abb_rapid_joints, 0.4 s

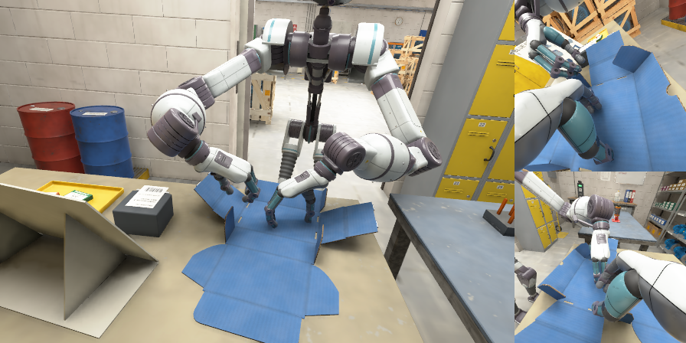R joints 90 26 -61 58 107 -95 -53, 769 -115 111, -44 0 -90, -1 100 1, 30, tips 21 33 153, 30 84 155, 6 83 154. L joints 64 30 -44 98 60 -70 -20, 717 33 22, 1 -1 -100, -45 90 -1, 87, tips 20 -1 152, 30 -109 154, 5 -109 154. Torso joints 460. Base. Camera 1394 99 498, -87 -23 -44, -28 96 6
T_ROB_R: MoveAbsJ [90.5,26.2,-60.5,58.4,106.6,-95.3,-52.5], vmax, fine, tool0;
T_ROB_R: g_MoveTo 30.5;
T_ROB_R: Set_thumb [21.2,32.7,152.9];
T_ROB_R: Set_index [29.8,83.8,154.5];
T_ROB_R: Set_middle [6.2,83.4,154.2];
T_ROB_L: MoveAbsJ [63.8,29.7,-44.1,97.9,60.1,-70.1,-20.3], vmax, fine, tool0;
T_ROB_L: g_MoveTo 86.9;
T_ROB_L: Set_thumb [19.5,-1.3,152.4];
T_ROB_L: Set_index [29.7,-108.5,154.4];
T_ROB_L: Set_middle [5.2,-108.7,153.9];
Set_torso [460.1];
Set_base [0.0,0.0,0.0];

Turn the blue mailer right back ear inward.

T_ROB_R: MoveAbsJ [91.7,26.2,-59.9,58.6,99.8,-85.9,-61.3], vmax, fine, tool0;
T_ROB_R: g_MoveTo 35.1;
T_ROB_R: Set_thumb [21.2,30.1,152.9];
T_ROB_R: Set_index [29.8,86.5,154.6];
T_ROB_R: Set_middle [6.2,86.2,154.3];
T_ROB_L: MoveAbsJ [63.4,29.5,-44.4,97.2,60.1,-69.5,-21.0], vmax, fine, tool0;
T_ROB_L: g_MoveTo 84.1;
T_ROB_L: Set_thumb [21.0,-5.9,153.2];
T_ROB_L: Set_index [30.0,-109.0,154.6];
T_ROB_L: Set_middle [5.4,-110.3,153.9];
Set_torso [458.6];
